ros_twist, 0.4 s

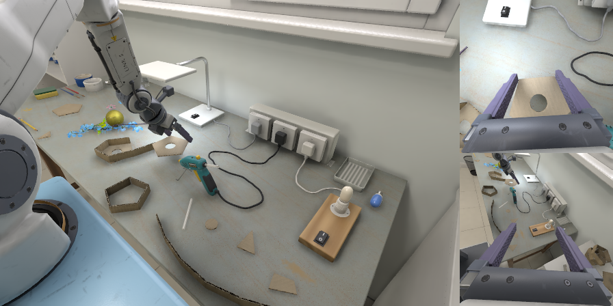R 539 -199 372, 49 71 -51, 86 -48 17, 80. L 742 493 68, 57 14 -81, 23 -97 0, 76. Camera 316 -80 510, 62 51 -59, 64 -77 0

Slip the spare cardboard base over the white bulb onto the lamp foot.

right_twist: {linear: {x: 0.000, y: 0.000, z: 0.000}, angular: {x: 0.00, y: 0.00, z: 0.00}}
right_gripper: {position: 0.080}
left_twist: {linear: {x: -0.097, y: -0.106, z: 0.171}, angular: {x: 0.01, y: -0.01, z: -0.06}}
left_gripper: {position: 0.074}
